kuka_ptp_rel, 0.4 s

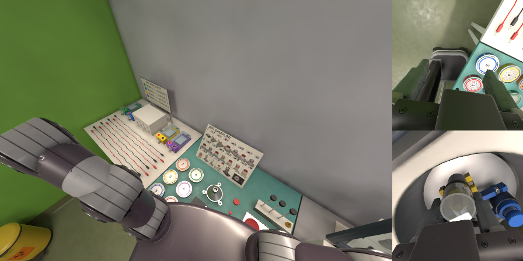R joints 90 53 11 89 0 27 -46, 58 -628 962, 0 0 -100, -69 -72 0, 54. L joints 82 10 32 115 0 22 -2, 101 483 1067, 0 1 -100, 98 -18 0, 94. Torso joints 855. Base. Camera 16 20 1731, 66 18 -73, 26 -97 0

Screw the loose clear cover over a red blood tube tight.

R: PTP_REL {A1 0.09, A2 -0.54, A3 0.74, A4 -0.27, A5 0.42, A6 0.15, A7 42.26}
R: GRIP(49.9)
L: PTP_REL {A1 -0.02, A2 0.11, A3 -0.02, A4 -0.10, A5 -0.01, A6 0.04, A7 0.03}
